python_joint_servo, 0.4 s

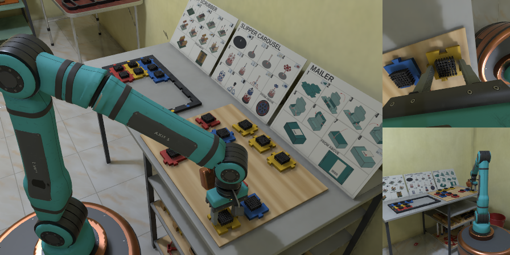R joints 49 -1 120 0 60 -125, 415 -406 37, 0 0 -100, -97 25 0, 58. Camera -84 -807 893, 52 58 -63, 76 -66 2
arm.servo_j([0.856, -0.012, 2.102, 0.007, 1.049, -2.180])
arm.gripper.move(0.058)

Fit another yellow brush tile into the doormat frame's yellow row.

arm.servo_j([0.855, -0.011, 2.104, 0.003, 1.045, -2.172])
arm.gripper.move(0.023)
